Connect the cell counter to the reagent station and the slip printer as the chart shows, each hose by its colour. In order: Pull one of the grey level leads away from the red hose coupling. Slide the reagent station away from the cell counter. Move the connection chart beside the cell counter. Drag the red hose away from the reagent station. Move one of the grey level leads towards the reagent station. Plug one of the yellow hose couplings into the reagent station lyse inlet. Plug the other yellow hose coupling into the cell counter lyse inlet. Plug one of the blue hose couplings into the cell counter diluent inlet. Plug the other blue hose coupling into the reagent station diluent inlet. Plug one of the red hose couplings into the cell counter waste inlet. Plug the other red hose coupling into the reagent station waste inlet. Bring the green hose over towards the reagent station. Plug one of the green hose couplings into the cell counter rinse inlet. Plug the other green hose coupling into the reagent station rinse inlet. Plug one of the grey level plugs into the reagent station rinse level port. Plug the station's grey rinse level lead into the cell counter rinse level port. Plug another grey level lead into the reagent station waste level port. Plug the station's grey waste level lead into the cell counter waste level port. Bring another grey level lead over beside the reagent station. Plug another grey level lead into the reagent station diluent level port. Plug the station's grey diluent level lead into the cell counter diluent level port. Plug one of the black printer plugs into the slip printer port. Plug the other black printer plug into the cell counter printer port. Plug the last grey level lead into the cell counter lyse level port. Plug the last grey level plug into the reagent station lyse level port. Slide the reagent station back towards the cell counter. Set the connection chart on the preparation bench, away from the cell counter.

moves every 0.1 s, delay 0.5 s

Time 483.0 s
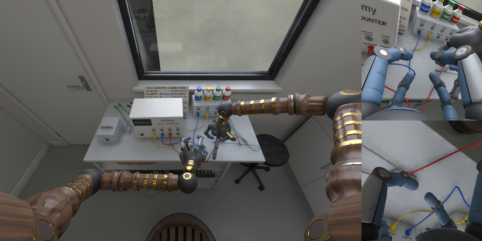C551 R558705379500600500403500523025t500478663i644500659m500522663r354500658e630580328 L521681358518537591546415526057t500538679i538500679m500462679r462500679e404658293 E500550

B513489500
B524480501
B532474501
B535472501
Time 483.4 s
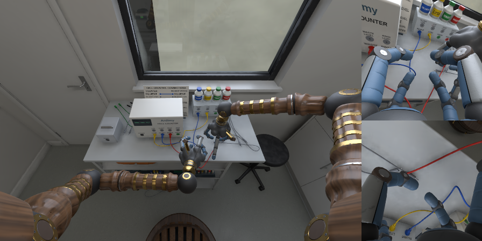C551 R557705379500600500403500523025t500478663i644500659m500522663r354500658e630580328 L520681358518537591546415526057t500538679i538500679m500462679r462500679e403658293 E500550

B533473500
B526479500
B516487500
hold
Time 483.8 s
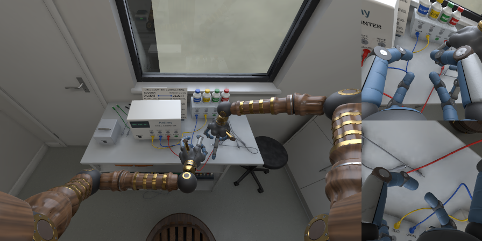C550 R558705380501600500403501523025t500478663i644500659m500522663r354500658e631580330 L521681360519537591545415526057t500538679i538500679m500462679r462500679e404658295 E500550

hold
hold
hold
hold
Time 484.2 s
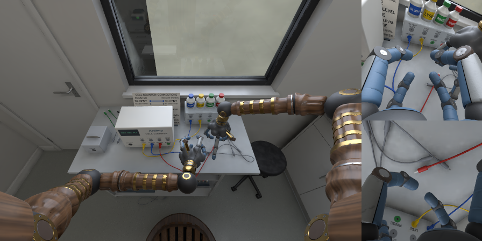C551 R556706378500600499403500523025t500478663i644500659m500522663r354500658e628579326 L519682357518538591546415526057t500538679i538500679m500462679r462500679e401657291 E500550

hold
hold
hold
hold
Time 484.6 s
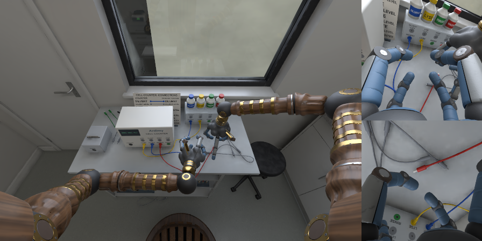C551 R558705379501600500403501523025t500478663i644500659m500522663r354500658e631580329 L520681359518537591546415526057t500538679i538500679m500462679r462500679e404658294 E500550

hold
R502511500500502500500
R506525501500505500500
R507537501500508500500e494527499
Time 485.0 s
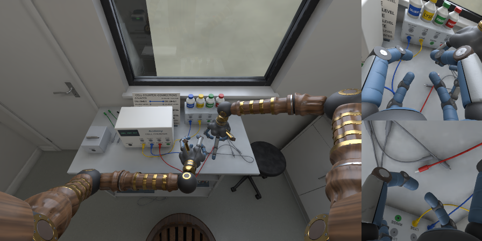C551 R557705379500600500403500523025t500478663i644500659m500522663r354500658e630580328 L520681358518538591546415526057t500538679i538500679m500462679r462500679e403658293 E500550

R506543500500509500500e491532499
R503538500501506500500e491528499
R501526499e492520500
R499512499e495510501
